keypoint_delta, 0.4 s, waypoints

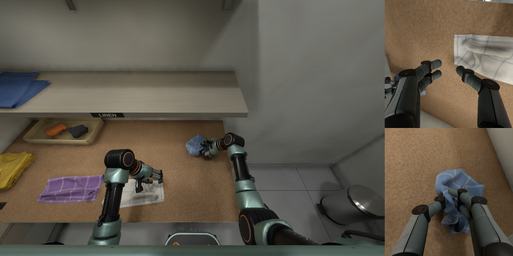R 57 712 441, -54 78 33, 20 -26 94, 0, tips 0 -4 146, 12 7 147, -12 7 148. L -173 668 244, 31 95 4, -94 31 -13, 27, tips 0 23 145, 12 -22 146, -12 -22 146. Base. Head 0 50. Camera 1593, 0 77 64, 100 0 0

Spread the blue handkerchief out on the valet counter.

R506471473485486507486485507t500527483i500479489m500476487 L485501494526496491525483511t500500500i500500500m500500500
